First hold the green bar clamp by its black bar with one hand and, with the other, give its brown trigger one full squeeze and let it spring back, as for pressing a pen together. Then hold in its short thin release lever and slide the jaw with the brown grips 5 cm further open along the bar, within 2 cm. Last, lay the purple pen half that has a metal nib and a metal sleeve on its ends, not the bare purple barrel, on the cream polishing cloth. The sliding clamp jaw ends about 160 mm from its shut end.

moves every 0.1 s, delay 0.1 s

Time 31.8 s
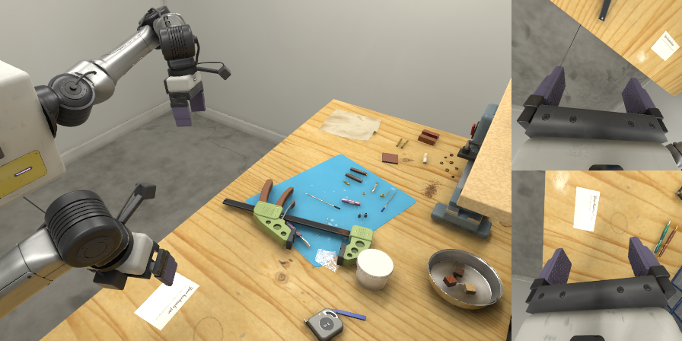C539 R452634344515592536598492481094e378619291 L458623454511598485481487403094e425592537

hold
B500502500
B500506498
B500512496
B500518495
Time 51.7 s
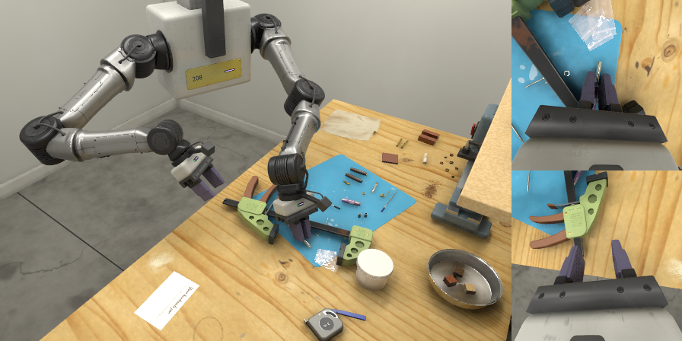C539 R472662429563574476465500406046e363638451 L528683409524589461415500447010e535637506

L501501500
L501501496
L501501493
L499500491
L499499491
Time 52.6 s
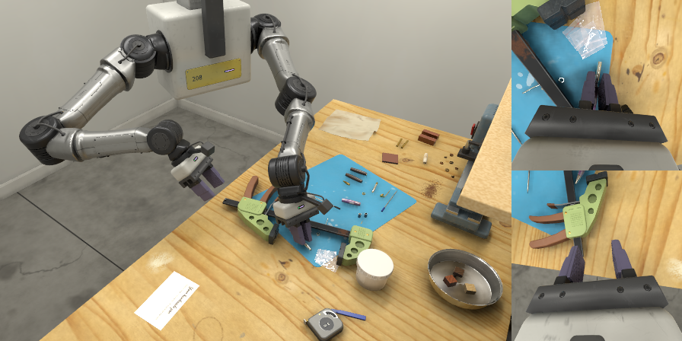C539 R472662429563574476465500406046e363638451 L528680405524589462415500447010e528633503

L499476499
L500481499
L501489500
hold
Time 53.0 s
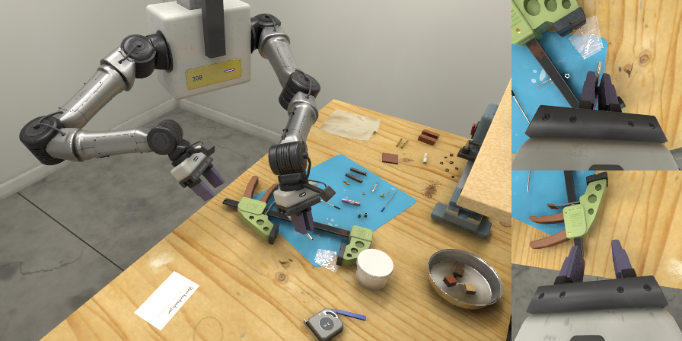C539 R472662429563574476465500406046e363638451 L528671405524589461415500447010e530629503

hold
hold
L505496510
L510492523500501500500
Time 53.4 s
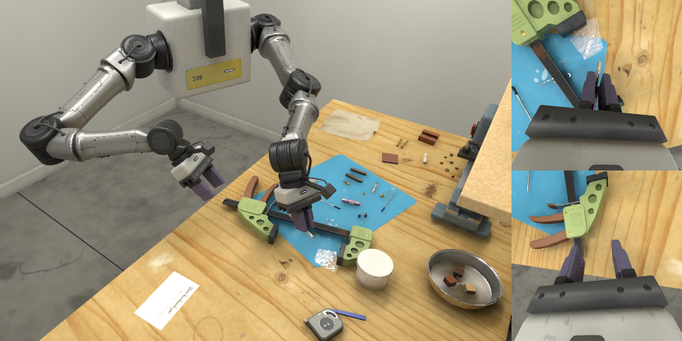C539 R472662429563574476465500406046e363638451 L528669405524589462415500447010e531628503

L517490537500502500500
L520489546
L522492550501502501500
L522496551501503501500e551506538
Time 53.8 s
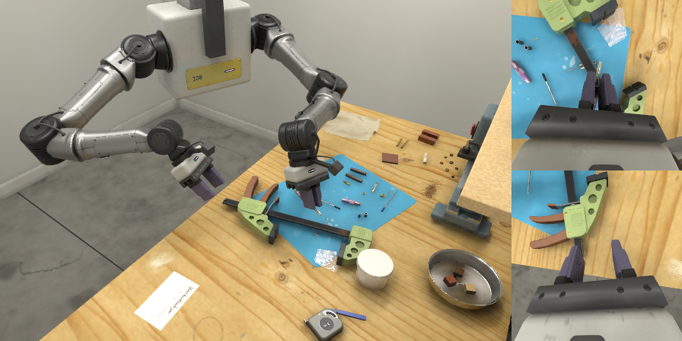C539 R472662429563574476465500406046e363638451 L535665422524589460414500449010e552633514

L522498551501503500500
L522500551501503500500
L522501551501503501500
L522500551500503501500
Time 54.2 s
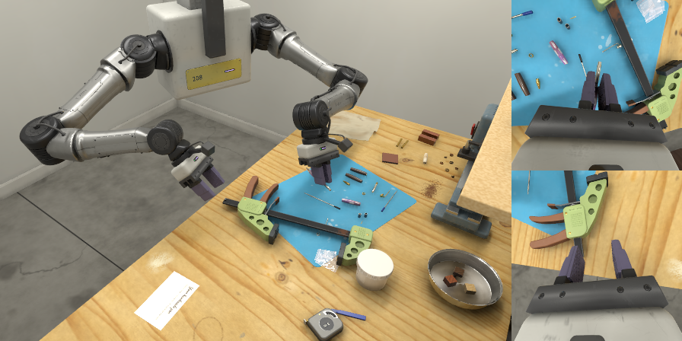C539 R472662429563574476465500406046e363638451 L546664447521589460412500453010e576636536

L522500551500503500500
L522500551501503500500
L522500551501503500500
L522500551501503500500
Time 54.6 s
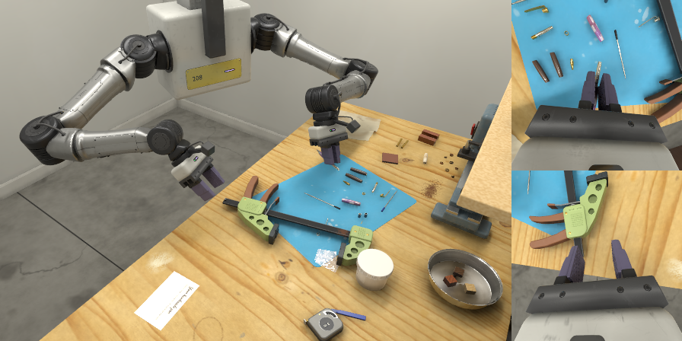C539 R472662429563574476465500406046e363638451 L555664469520589459410500457010e589637557

L522500551
L522500550500503501500
L522500550500503501500
L523500551500503500500
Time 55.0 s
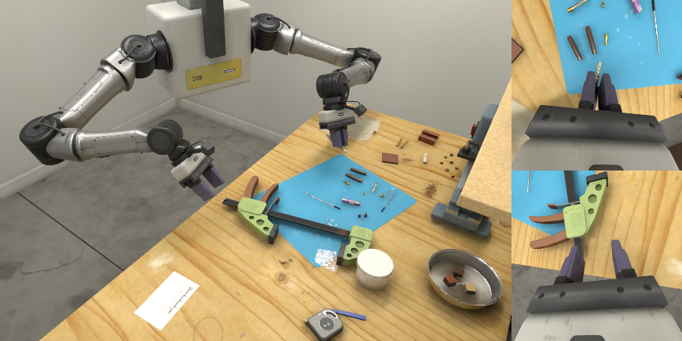C539 R472662429563574476465500406046e363638451 L564664488518589458408500461010e595635575

L522500551500503500500
L522500551501503500500
L522500550501503500500
L522500550500503500500
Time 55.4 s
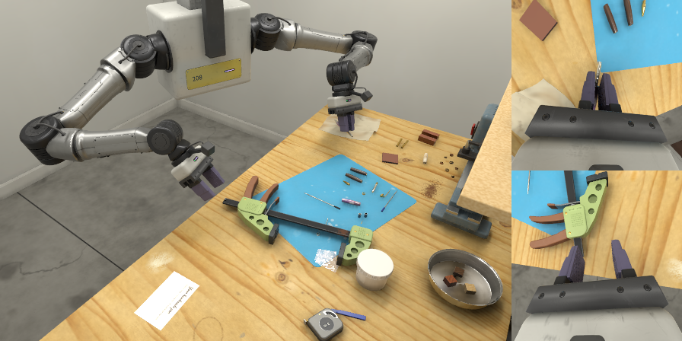C539 R472662429563574476465500406046e363638451 L573664511516589458406500465010e597628603

L522499550500502500500
L522500550500502500500
L521505549500502500500
L520511546500502500500
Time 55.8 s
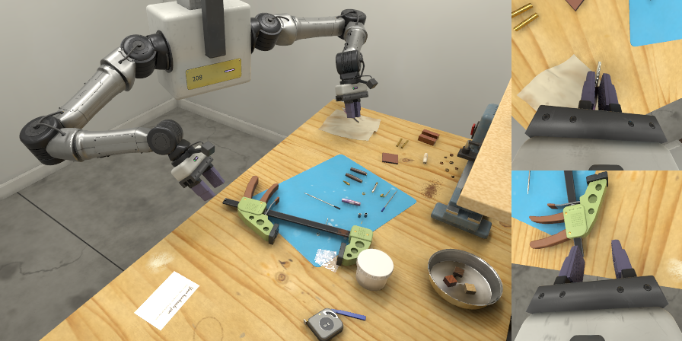C539 R472662429563574476465500406046e363638451 L583664533515589457405500468010e591616630

L516522536
L511533525
L505534513
L502528505
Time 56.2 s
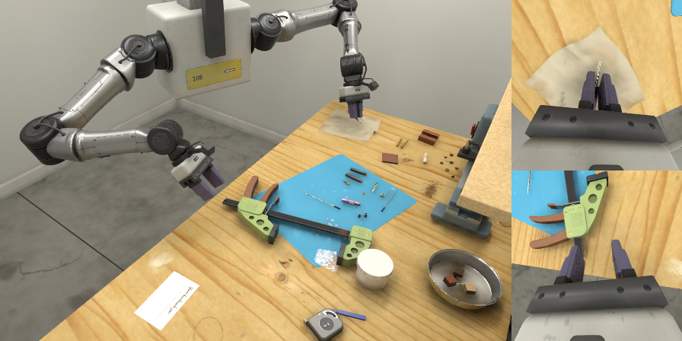C539 R472662429563574476465500406046e363638451 L589676547514589456405500470010e583606644

L501519502501500500500
L501512501
hold
hold
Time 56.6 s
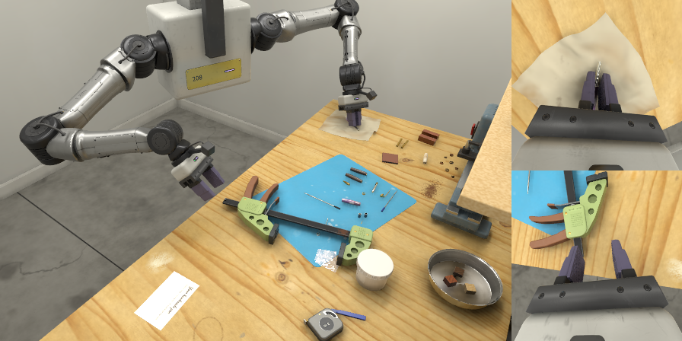C539 R472662429563574476465500406046e363638451 L589683548514589457405500470010e584608643

hold
L500500500
L500500500500500500530
hold
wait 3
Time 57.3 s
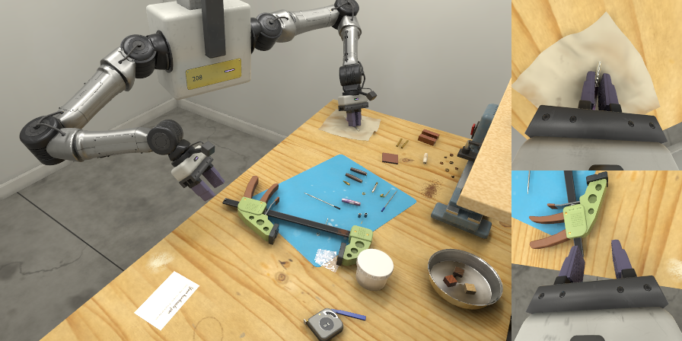C539 R472662429563574476465500406046e363638451 L589683548514589457405500470019e585608642

hold
hold
hold
L500499500
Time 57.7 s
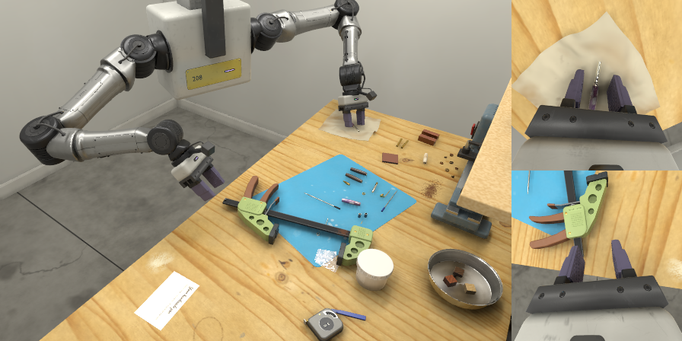C539 R472662429563574476465500406046e363638451 L589683548514589457405500470040e585608642

L500492500
L500484501
L499474503
L499467504e491490512
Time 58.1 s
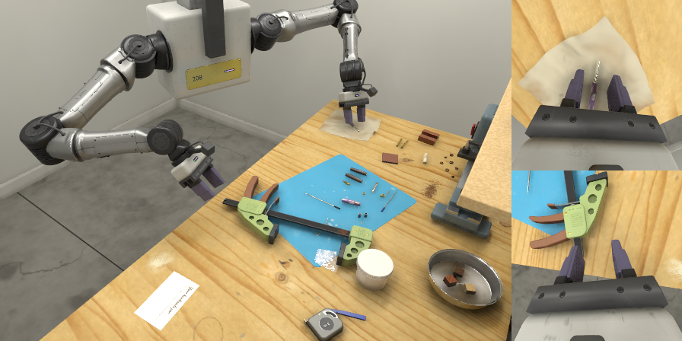C539 R472662429563574476465500406046e363638451 L589678548514589457405500469040e584607644

L499465505e490490513
L498467505e490490512
L498473505e491491511
L498480505e493494507
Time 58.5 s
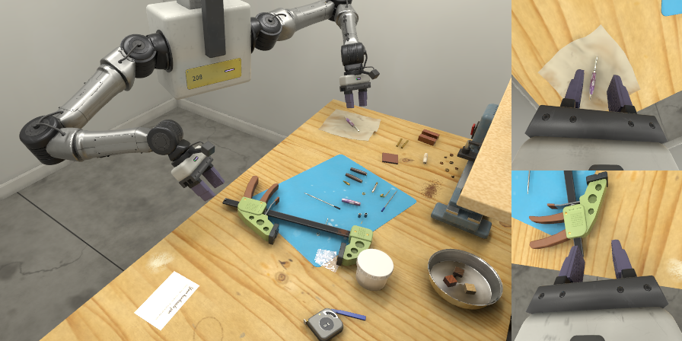C539 R472662429563574476465500406046e363638451 L588662551514589457405500470040e579601650

L499488502e496497506
L500496500
hold
hold
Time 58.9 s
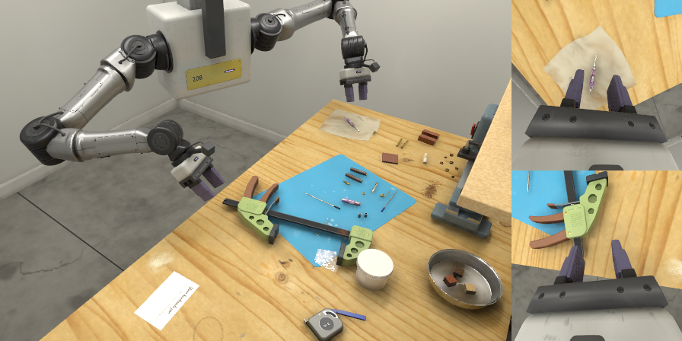C539 R472662429563574476465500406046e363638451 L588659551514589457405500470040e577601651

hold
hold
hold
hold
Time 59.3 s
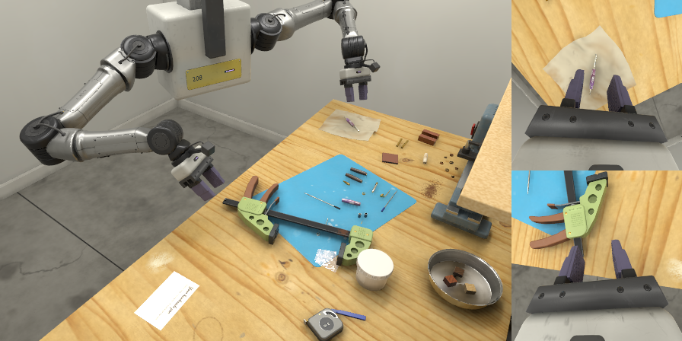C539 R472662429563574476465500406046e363638451 L588659551514589457405500470040e578601651

hold
hold
hold
hold
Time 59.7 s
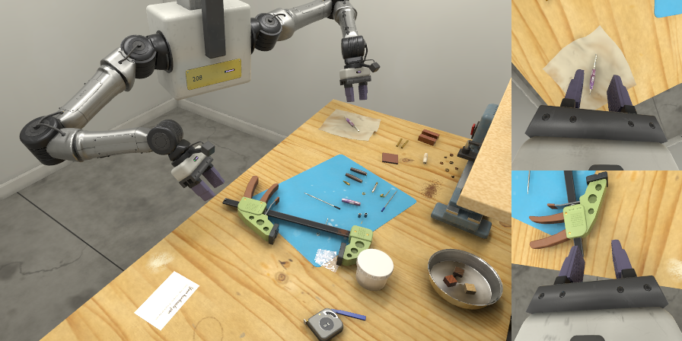C539 R472662429563574476465500406046e363638451 L588659551514589457405500470040e578601651

done
